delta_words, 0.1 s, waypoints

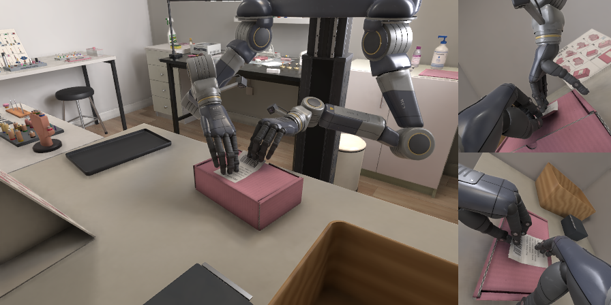R -20 375 718, -1 100 0, 38 1 -92, 96, tips 15 -12 123, 22 106 124, 4 106 125, -13 106 122, -28 105 102. L 55 366 717, -54 69 -49, 46 72 52, 0, tips 16 -40 124, 21 -51 126, 4 -52 124, -13 -48 122, -28 -49 109. Base. Camera 1242, -1 45 89, 100 2 0

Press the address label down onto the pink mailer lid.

R down 6 away 1 tipaway 2 close 1t500500501i501500500m499499500r500500500l500500500 L down 1 tipaway 0 open 1t500503500i500497500m500497500r500496500l500496500 B500500500
